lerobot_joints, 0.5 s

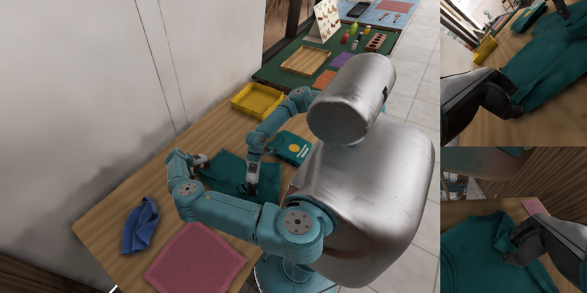R joints 71 28 -95 108 85 -50 -38, 317 4 848, 0 0 -100, -38 93 0, 34, tips 15 22 124, 21 71 126, 4 71 125. L joints 82 17 -103 51 128 -52 -75, 559 71 839, 0 1 -100, 0 100 1, 33, tips 15 -23 124, 21 -71 125, 4 -71 125. Torso joints 319. Base. Camera 57 464 1719, 45 -48 -75, -78 -62 -7
{"right_j1.pos": 71.3, "right_j2.pos": 28.0, "right_j3.pos": -94.9, "right_j4.pos": 108.5, "right_j5.pos": 85.3, "right_j6.pos": -50.4, "right_j7.pos": -38.1, "right_grip.pos": 36, "right_thumb_x.pos": 15.4, "right_thumb_y.pos": 22.0, "right_thumb_z.pos": 124.3, "right_index_x.pos": 21.0, "right_index_y.pos": 71.0, "right_index_z.pos": 125.7, "right_middle_x.pos": 4.1, "right_middle_y.pos": 71.4, "right_middle_z.pos": 125.4, "left_j1.pos": 82.4, "left_j2.pos": 16.9, "left_j3.pos": -102.8, "left_j4.pos": 50.8, "left_j5.pos": 128.1, "left_j6.pos": -51.9, "left_j7.pos": -74.6, "left_grip.pos": 35, "left_thumb_x.pos": 15.1, "left_thumb_y.pos": -22.5, "left_thumb_z.pos": 124.3, "left_index_x.pos": 21.0, "left_index_y.pos": -70.7, "left_index_z.pos": 125.1, "left_middle_x.pos": 4.1, "left_middle_y.pos": -71.2, "left_middle_z.pos": 125.4, "t1.pos": 318.7, "forward.pos": 0.0, "left.pos": 0.0, "turn_left.pos": 0.0}

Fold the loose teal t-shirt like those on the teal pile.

{"right_j1.pos": 73.3, "right_j2.pos": 33.5, "right_j3.pos": -93.1, "right_j4.pos": 114.2, "right_j5.pos": 84.7, "right_j6.pos": -50.8, "right_j7.pos": -32.8, "right_grip.pos": 35, "right_thumb_x.pos": 15.4, "right_thumb_y.pos": 22.1, "right_thumb_z.pos": 124.3, "right_index_x.pos": 21.0, "right_index_y.pos": 70.7, "right_index_z.pos": 125.6, "right_middle_x.pos": 4.1, "right_middle_y.pos": 72.1, "right_middle_z.pos": 125.3, "left_j1.pos": 84.7, "left_j2.pos": 17.5, "left_j3.pos": -102.8, "left_j4.pos": 53.8, "left_j5.pos": 127.2, "left_j6.pos": -52.2, "left_j7.pos": -71.2, "left_grip.pos": 35, "left_thumb_x.pos": 15.2, "left_thumb_y.pos": -21.9, "left_thumb_z.pos": 124.3, "left_index_x.pos": 21.0, "left_index_y.pos": -70.6, "left_index_z.pos": 125.1, "left_middle_x.pos": 4.1, "left_middle_y.pos": -70.8, "left_middle_z.pos": 125.1, "t1.pos": 318.7, "forward.pos": 0.0, "left.pos": -0.1, "turn_left.pos": 0.0}
